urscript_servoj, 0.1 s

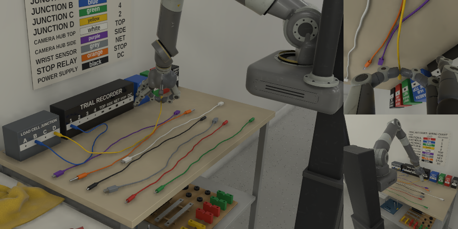R joints -24 58 -28 107 33 6 -55, 638 -80 69, 28 -30 -91, 85 52 8, 0, tips 0 -15 158, 30 98 175, 0 8 160, -30 97 175. Torso joints 945. Base. Camera -388 1323 761, 52 -76 -40, -82 -58 3
servoj([-0.4172, 1.0180, -0.4876, 1.8726, 0.5806, 0.1076, -0.9662])
rq_move(255)
set_thumb([0.000, -0.015, 0.158])
set_index([0.030, 0.098, 0.175])
set_middle([0.000, 0.008, 0.160])
set_ring([-0.030, 0.097, 0.175])
set_torso([0.945])
set_base([0.000, 0.000, 0.0000])

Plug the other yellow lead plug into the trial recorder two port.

servoj([-0.3888, 0.9546, -0.3700, 1.9156, 0.5248, 0.0129, -1.0237])
rq_move(254)
set_thumb([0.000, -0.007, 0.153])
set_index([0.030, 0.096, 0.176])
set_middle([0.000, -0.004, 0.153])
set_ring([-0.030, 0.095, 0.176])
set_base([0.000, 0.000, -0.0001])
